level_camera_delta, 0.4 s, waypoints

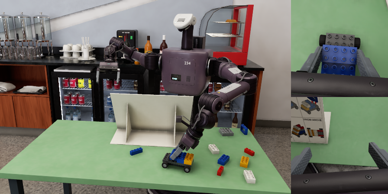R -225 365 1504, -1 75 -66, -100 -4 -3, 110. L 138 573 1020, -53 83 19, 34 0 94, 63. Base. Camera 633, 0 29 96, 100 -1 0

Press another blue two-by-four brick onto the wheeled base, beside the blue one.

R501500500500500500500 L500506501500501500489 B499501500
